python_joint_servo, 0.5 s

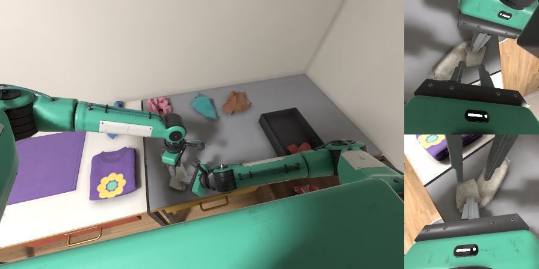R joints 40 40 -93 118 5 -36 43, 404 2 823, 38 66 -64, 87 -50 1, 0. L joints 84 15 -115 102 89 -72 -32, 434 24 879, -20 11 -97, -85 47 23, 38. Torso joints 731. Base. Head -12 54. Camera 126 -16 1512, 57 -12 -81, -21 -98 0
right.servo_j([0.696, 0.698, -1.631, 2.057, 0.095, -0.630, 0.758])
right.gripper.move(0.000)
left.servo_j([1.464, 0.262, -2.010, 1.781, 1.562, -1.261, -0.564])
left.gripper.move(0.038)
torso.move(0.731)
base.move(0.000, 0.000, 0.000)
head.move(-0.211, 0.942)

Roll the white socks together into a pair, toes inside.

right.servo_j([0.698, 0.697, -1.633, 2.055, 0.100, -0.634, 0.757])
left.servo_j([1.482, 0.374, -2.101, 2.097, 1.028, -1.114, -0.177])
left.gripper.move(0.042)
torso.move(0.730)
